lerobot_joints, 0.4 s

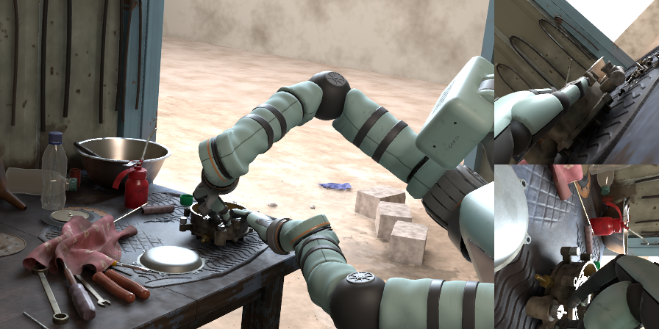R joints 150 70 -122 98 142 -140 146, 579 -347 65, -48 -30 -82, 53 -85 0, 7, tips 12 26 104, 13 54 105, 5 36 61. L joints 113 0 -74 72 23 -46 85, 531 -364 9, 33 -53 -78, -42 66 -62, 20, tips 58 -74 73, 26 -103 96, 4 -110 101. Torso joints 19. Camera 803 1079 545, -18 -95 -25, -98 16 9
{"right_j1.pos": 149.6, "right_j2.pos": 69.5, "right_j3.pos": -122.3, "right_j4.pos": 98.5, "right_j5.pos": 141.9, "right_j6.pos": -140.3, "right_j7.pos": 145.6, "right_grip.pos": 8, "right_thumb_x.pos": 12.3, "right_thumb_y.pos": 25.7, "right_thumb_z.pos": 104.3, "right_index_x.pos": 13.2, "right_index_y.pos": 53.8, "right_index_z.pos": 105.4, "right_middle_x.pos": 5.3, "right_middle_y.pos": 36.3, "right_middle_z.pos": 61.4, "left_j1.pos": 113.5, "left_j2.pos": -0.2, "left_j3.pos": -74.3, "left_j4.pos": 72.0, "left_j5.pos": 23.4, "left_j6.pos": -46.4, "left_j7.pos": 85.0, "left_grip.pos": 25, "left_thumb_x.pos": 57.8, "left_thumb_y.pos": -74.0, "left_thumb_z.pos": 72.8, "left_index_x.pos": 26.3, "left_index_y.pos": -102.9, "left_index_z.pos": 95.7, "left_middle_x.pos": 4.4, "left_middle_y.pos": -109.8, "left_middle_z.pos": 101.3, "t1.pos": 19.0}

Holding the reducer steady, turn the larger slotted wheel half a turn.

{"right_j1.pos": 149.2, "right_j2.pos": 70.0, "right_j3.pos": -121.8, "right_j4.pos": 99.3, "right_j5.pos": 140.8, "right_j6.pos": -139.9, "right_j7.pos": 145.1, "right_grip.pos": 12, "right_thumb_x.pos": 12.6, "right_thumb_y.pos": 23.9, "right_thumb_z.pos": 104.6, "right_index_x.pos": 13.3, "right_index_y.pos": 55.2, "right_index_z.pos": 105.3, "right_middle_x.pos": 5.3, "right_middle_y.pos": 36.4, "right_middle_z.pos": 62.2, "left_j1.pos": 114.8, "left_j2.pos": -0.9, "left_j3.pos": -75.8, "left_j4.pos": 70.0, "left_j5.pos": 27.2, "left_j6.pos": -45.8, "left_j7.pos": 83.0, "left_grip.pos": 6, "left_thumb_x.pos": 57.9, "left_thumb_y.pos": -74.0, "left_thumb_z.pos": 72.8, "left_index_x.pos": 24.3, "left_index_y.pos": -69.6, "left_index_z.pos": 104.7, "left_middle_x.pos": 4.3, "left_middle_y.pos": -108.9, "left_middle_z.pos": 101.9, "t1.pos": 18.1}
